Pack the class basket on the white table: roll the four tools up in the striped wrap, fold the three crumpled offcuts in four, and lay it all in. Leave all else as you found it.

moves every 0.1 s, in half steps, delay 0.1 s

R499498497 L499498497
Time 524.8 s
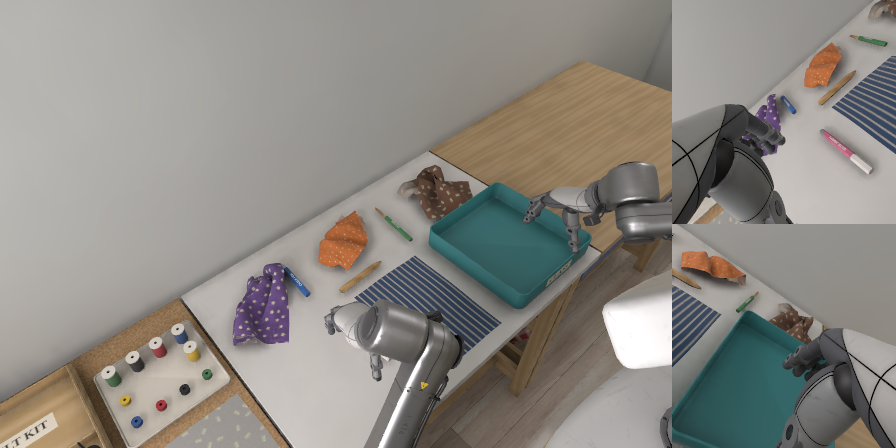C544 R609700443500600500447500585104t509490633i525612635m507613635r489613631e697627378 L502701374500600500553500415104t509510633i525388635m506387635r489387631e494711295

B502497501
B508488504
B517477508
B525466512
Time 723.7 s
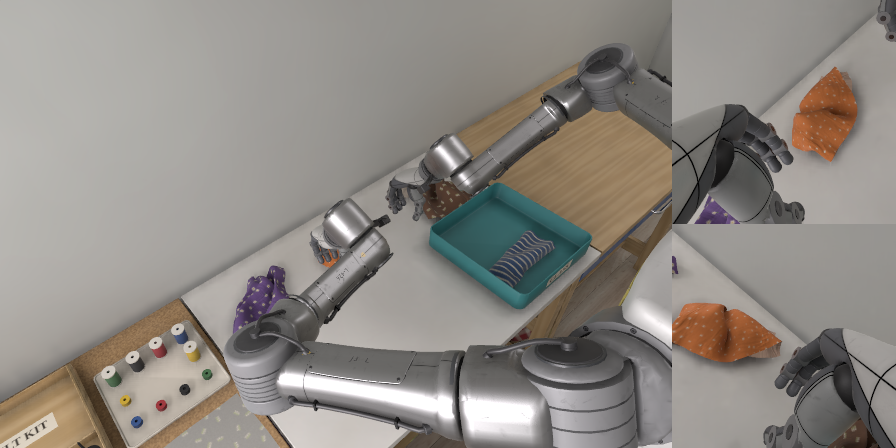C544 R534715481505600493428509569041t514522634i525579635m506580635r489581631e631624475 L490715440506600493551491414045t513482635i524415636m506427632r488424630e470651337

Lt496524499i495477499m500526455r500533456
Lt497517498i494481497m501513461r502522453
Lt498512498
hold
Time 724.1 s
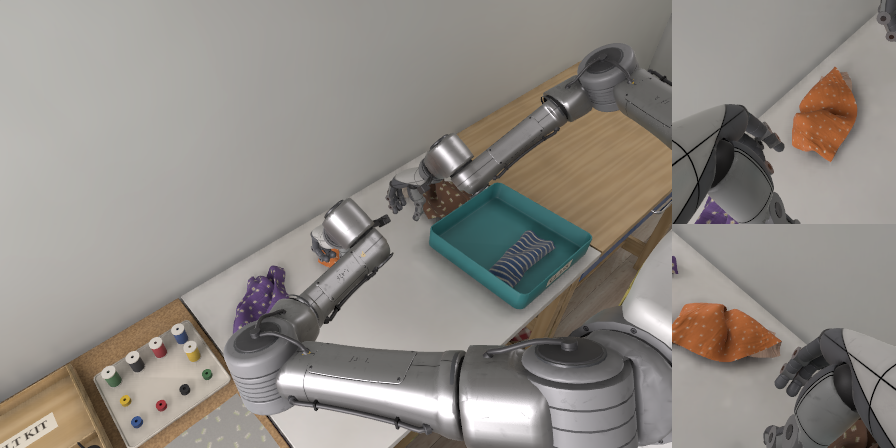C544 R534715481505600493428509569041t514522634i525579635m506580635r489581631e631624475 L490715440506600493551491414068t509505634i518390635m506453585r489457583e470651337

Lm500500498r500500494
Lm500500499r500499495
hold
Rt499496501i499505502m500495498r500499499
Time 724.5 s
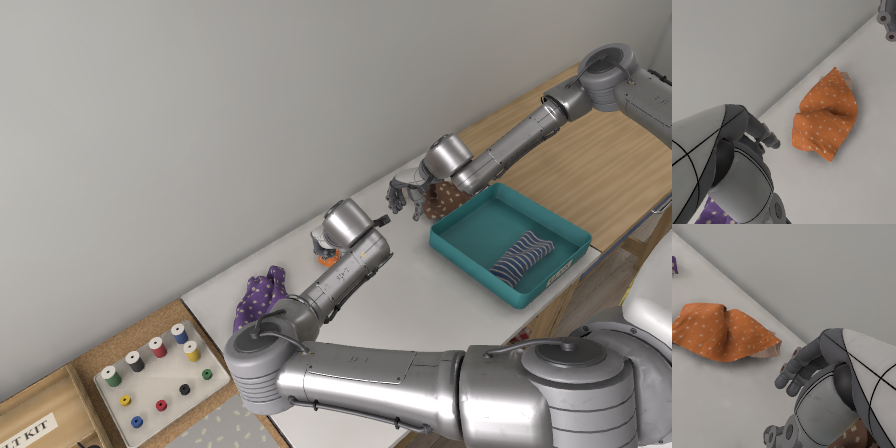C544 R534715481505600493428509569041t514522634i525579635m506580635r489581631e631624475 L490715440506600493551491414074t509510633i516388634m506453581r489457572e470651337

Rt498487502i497513502m499482487r499485493
Rt496478501i495524501m499469465r499467474
Rt496477499i494523499m500474455r500465454
Rt497482498i494519497m501487461r500480450
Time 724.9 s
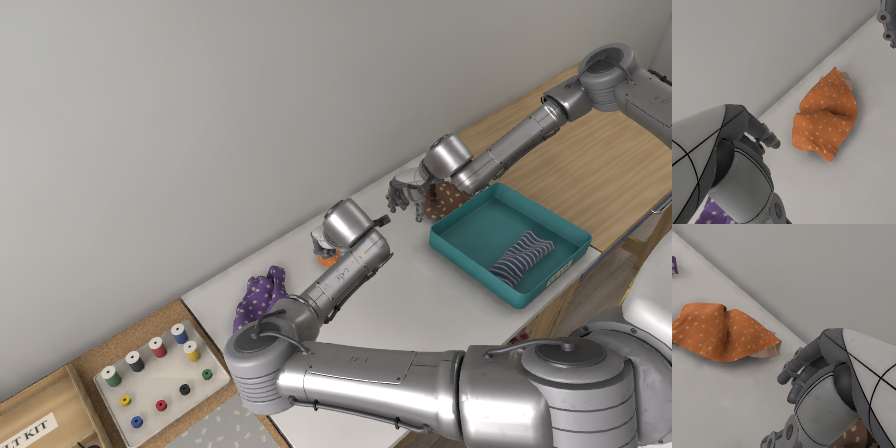C544 R534715481505600493428509569058t510502635i520603637m505550602r488548605e631624475 L490715440506600493551491414074t509510633i516388634m506453580r489456572e470651337

Rt498488497m501496482r501494471
Rm501499493r501501487
Rt500497499m500500497r501500495
R502498497 L502498497
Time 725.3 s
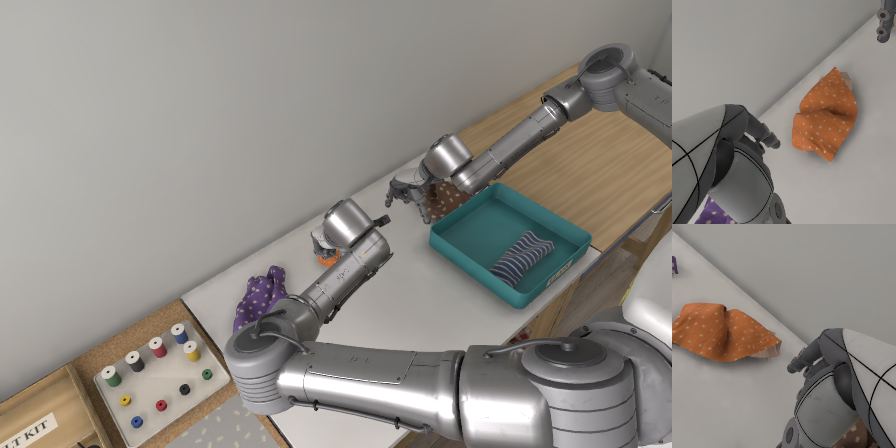C544 R534715481505600493428509569072t509491633i516612634m507546583r489543574e631624475 L490715440506600493551491414074t509510633i516388634m506453580r489456572e470651337

R504498495r500500498e496494499 L504498495 B501500500
R507498491 L506498492 B504500500
R510498487 L510498487 B507500500
R512500484 L512500484 B509500500
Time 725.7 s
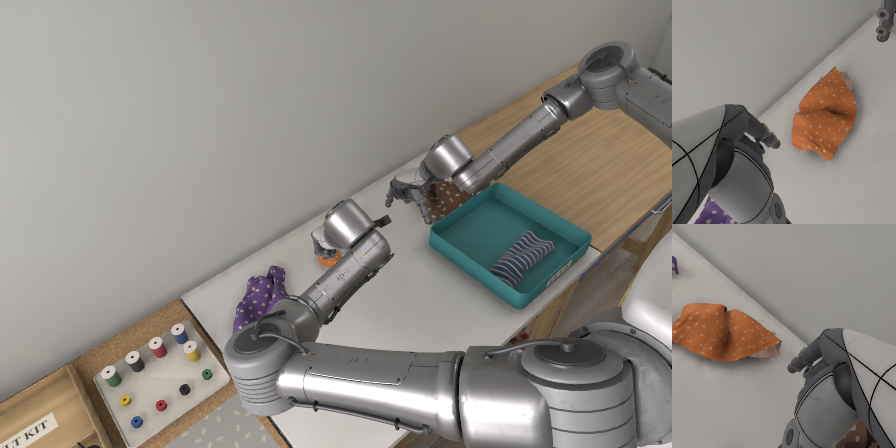C544 R534715481505600493428508569074t509490633i516612634m506547581r489543571e630623476 L490715440506600493551491414074t509510633i516388634m506453580r489456572e469651338

R515500481 L515500481 B511500500
R517498478 L519498476 B513500500
R520498475 L520498475 B515500500
R520498475 L520500475 B515500500
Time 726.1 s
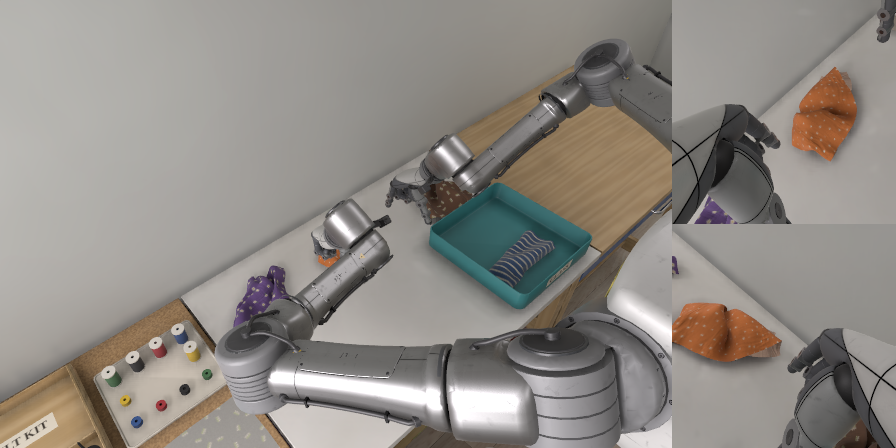C544 R534715481505600493428508569074t509490633i516612634m506547581r489543571e630624481 L490715440506600493551491414074t509510633i516388634m506453580r489456572e465653339

R520500475 L520500475 B515500500
R521500473 L520498475e498498493 B515500500
R520498475 L520498475 B515500500
R517498478 L517498478 B513500500
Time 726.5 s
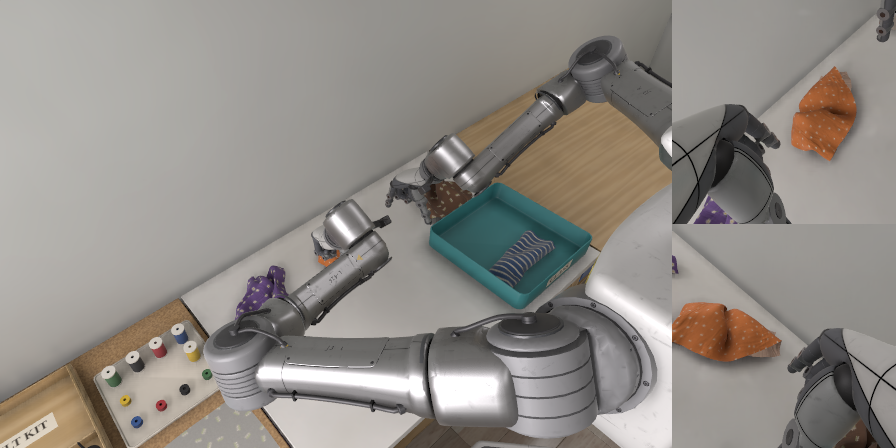C544 R534715481505600493428508569074t509490633i516612634m506547581r489543571e629624486 L490715440506600493551491414074t509510633i516388634m506453580r489456572e460653341

R514498483 L515500481 B511500500
R511498486 L512498484 B508500500
R510498487 L509496489 B506500500
Re493496499 L505496494
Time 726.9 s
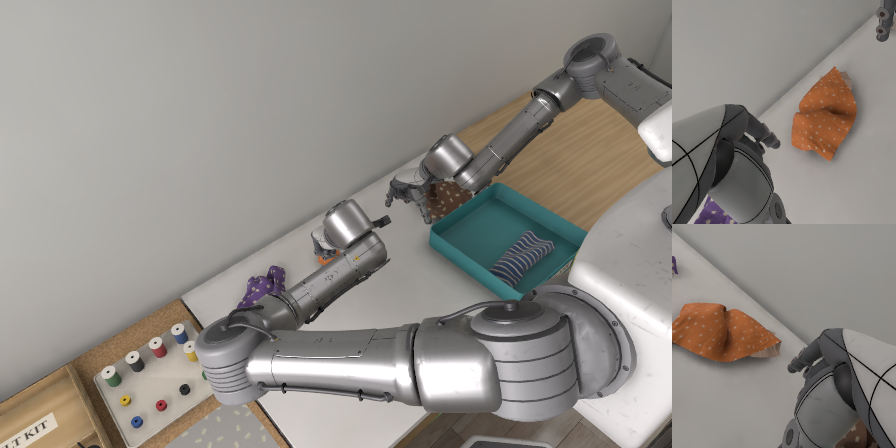C544 R534715481505600493428509569074t509490633i516612634m506547581r489543571e629625489 L490715440506600493551491414074t509510633i516388634m506453580r489456572e458654342

hold
hold
hold
R501498498
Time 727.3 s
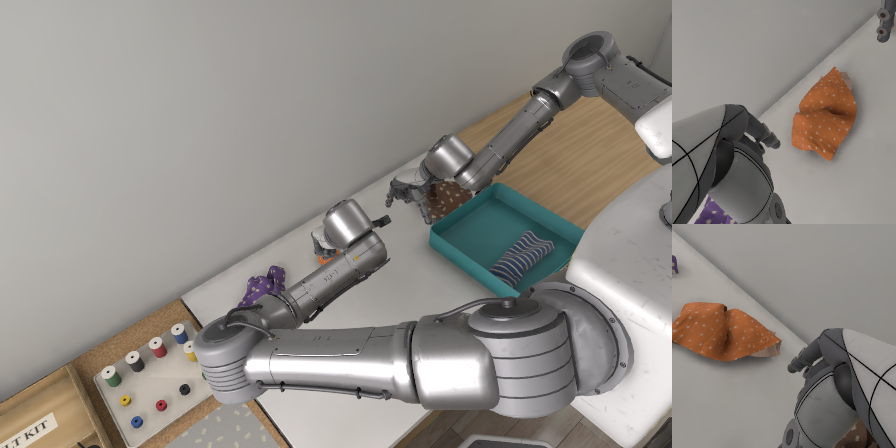C544 R534715481505600493428509569074t509490633i516612634m506547581r489543571e628624489 L490715440506600493551491414074t509510633i516388634m506453580r489456572e458653342

hold
hold
hold
R500498500502498501500t501507501i500497501 L503498500502500501500t501494501i500503501
R496500502502496504500t502510501i500493501 L504500501503498502500t501491501i500506501
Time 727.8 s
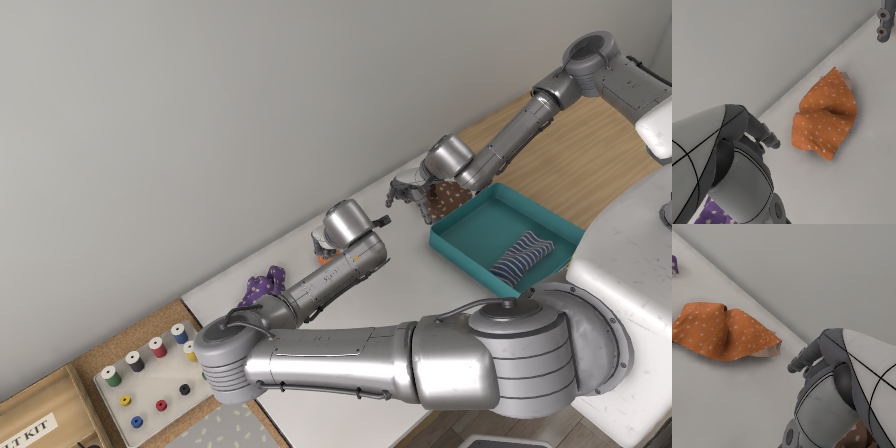C544 R534715481505600493428508569072t509491633i516611635m506547581r489543571e628624489 L490715440506600494551492414072t509509633i516388634m506453580r489456572e458654342

R492502507502490507500t502512501i500490501 L508504503506496505500t502488501i500509501
R488504511504484511500t502511500i500490500 L511508509509496507500t502489500i500510500
R484506513506480512500t502511500i500490500 L514510511511494509500t502490500i500510500
R481508518506478515500t502511500i500490500 L517510514513494510500t502490500i500511500
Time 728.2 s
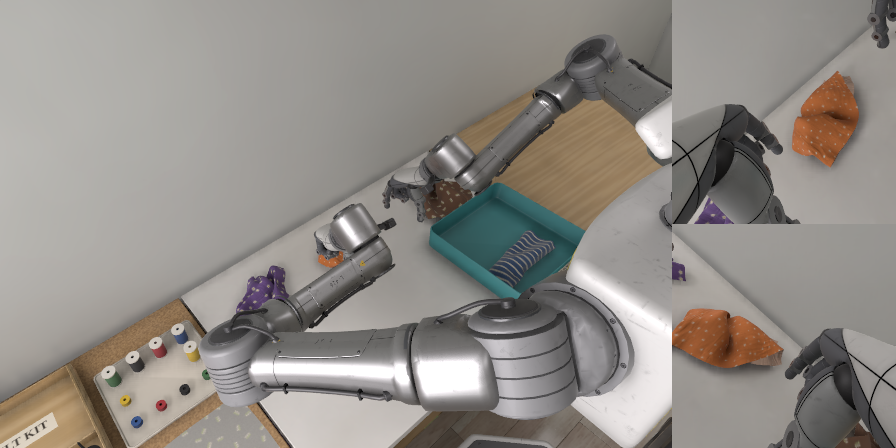C544 R531716484499600496421501561050t511506634i516598636m506547581r489543571e630627489 L492717442501600500554499416051t511495634i516401635m506453580r489456572e460658343

R479506519506478515500t502511500i500489500 L517510514514494511500t502490500i500511500
R481506518508478516500t502511500i500489500 L516512512516494512500t502490500i500511500
R481506518506478518500t502510500i500489500 L516510512516492512500t502490500i500511500
R481508518505478517500t501509500i500490500 L516510512514492511500t502491500i500511500
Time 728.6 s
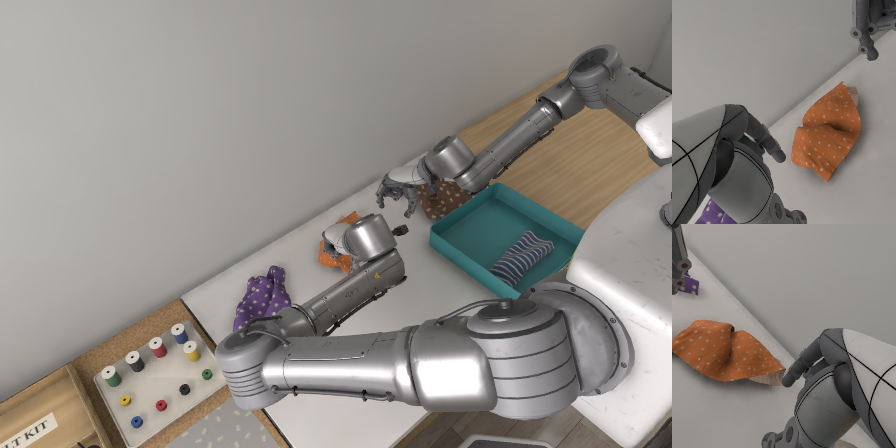C544 R525718489487599500411488545028t514521634i516583636m506547581r489543571e634633489 L495719446492599511558514420030t513481634i516417636m506453580r489456572e464665345

R481508521508476516500t501507500i500494499 L516510515514494511500t501492500i500511500
R479508519508476516500t501505500i500494499 L514512514514494511500t501493500i500505500e522526517
R479508519506478518500t500501500i500495500 L517512514514494511500t500502500e524526519
R479506519505478517500t500498500i500501500 L517512514514494511500t500498499i500507499m500500499r500500499e526528518
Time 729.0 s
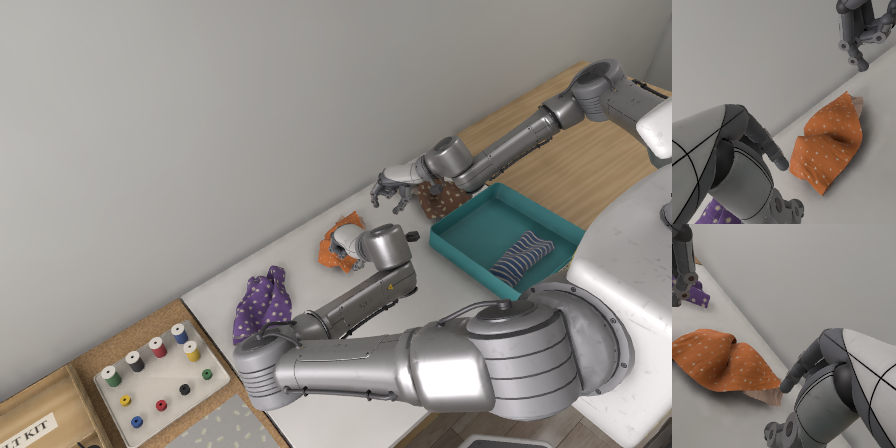C544 R521720493477597502407478530020t515526634i517577635m506547580r489543571e636641487 L498722450484597519559525424020t514475634i517423636m507453580r489456572e469671348

R481508518506478515500t500503499i500496499m500500499r500500499 L516512512514492511500t500501500i500502500m500499500r500501500e528528517
R478508518508476516500t500500501i500499500m501500500r500501500 L516510512514492511500t500499500
R479508519506476518500t500502500 L514512514514494511500t500494499i500505499m500500499r500500499
R481508518505478517500t500507499i500493499m500500498r500500498 L514512514514494511500t500499500i499500500m500500501r500499500
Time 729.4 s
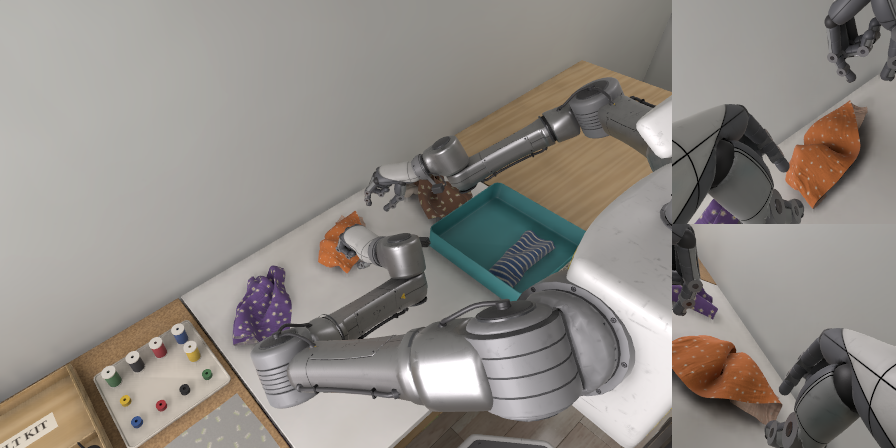C544 R516722497466594501407466512019t515526634i517576635m507547580r489544571e637650484 L500724453475593528561537430019t514475634i517426635m507453580r489457571e475677351

R482510516505480517500t500501500i499500500m499500500r500499500 L513514513514494511500i500501500
R482512514505480517500t500503500i500498500 L511514512513494513500t500496500i501505499m500500499r500500499
R484516510503482515500t499496501i499503501 L508516512511494512500t500500501i500499500m499500500r500501500
R485518506502482514500i500501500 L507518511513496510500t500499500m500500501
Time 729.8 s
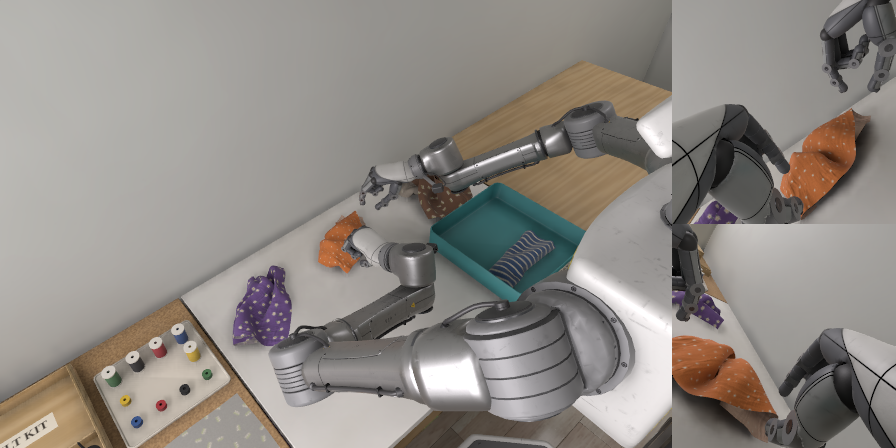C544 R511725500455589497411455496016t515528634i516574635m506547580r489543571e634661480 L503728457465587536560550437015t515472634i517429635m506453580r489457571e481682354

R488520503499484514500 L505520509511496509500m500500501r500500501
R487520500499484514500t500499500 L504520508511496509500e520512516
R487522500499484514500 L504520508510496510500
R486522502497486513500 L504520508510498510500
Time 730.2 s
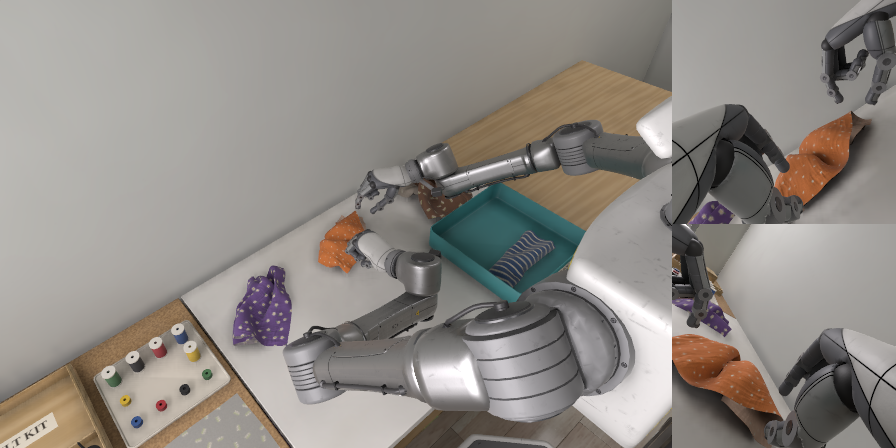C544 R508730501446584490417445486018t515527634i517574635m506547580r489543571e627669475 L503732460458581541558559443016t515472634i517427635m507453580r489457571e485686357

R489520501498486512500 L504518508508498509500
R491516498500488510500 L502516507508498506500
R494508498499492507500 L502510504506498505500
R497502498499496504500 L503504500
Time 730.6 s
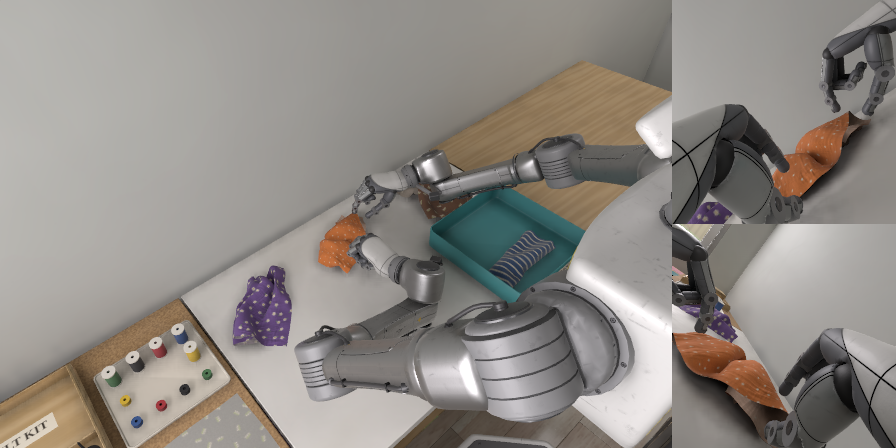C544 R506733501442580485422440481018t515527634i517574635m506547580r489543571e618673471 L503735462454577544556564447016t515472634i517427635m507453580r489457571e489688359

L501500498502500501500
R500498497
hold
hold
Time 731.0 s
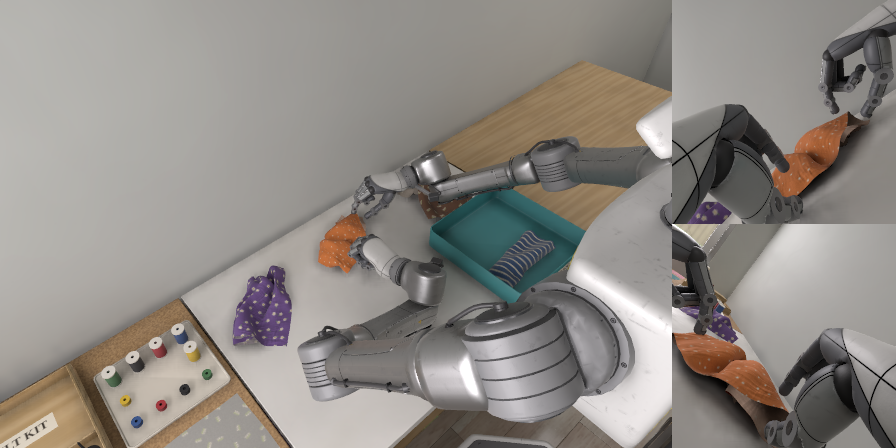C544 R506733502441580485423439480018t515527634i517574635m506547580r489543571e617673470 L504735462454577544555564447016t515472634i517427635m507453580r489457571e490688359

R502498497t501503500
R504496498500502497500t501504500i500497500
R506494502495504493500 L498498499
R506492505492506491500 L499500502
R508492506490506490500t500505499i500497499r500501500 L499500502
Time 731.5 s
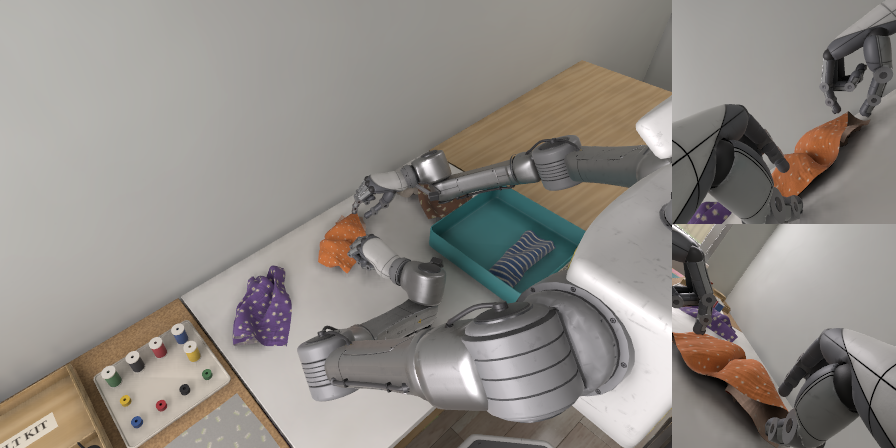C544 R507733502444581483420442484013t515530634i517572635m506547580r489543571e618672472 L503735462454577544555564447016t515472634i517427635m507453580r489457571e490688359

R509492507489506488500t500501500i499500500 L499500502
R508490509488508486500t500501500i500499500
R508490509488508486500t500506498i500494499m500500498r500500499 L497498500
R509490507487508487500t500498500i500501500m500500501r500500501 L497500500
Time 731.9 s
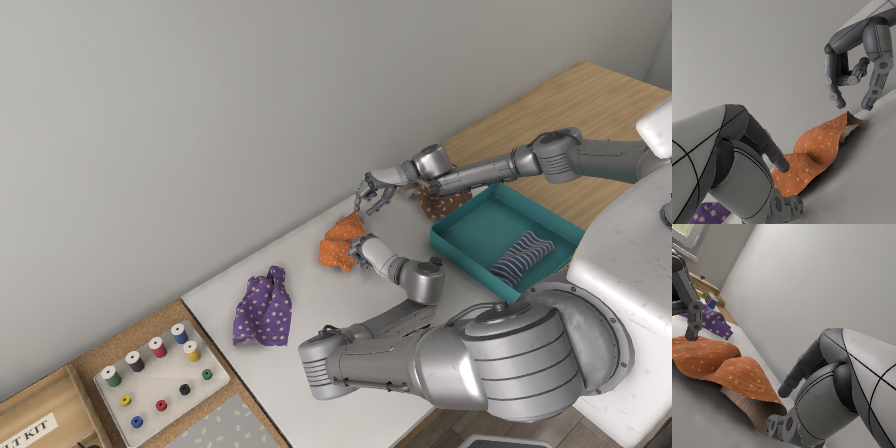C544 R508732504450584480415448492011t516532634i517572635m506547580r489544571e619667475 L503736463453577544555564447016t515472634i517427635m507453580r489457571e490688359

R509492507484510488500i499500500 L498500503
R504492508483512486500i499502501r500500501 L498500503
R504494508482514488500 L495498503
R502498507479516488500 L493498505
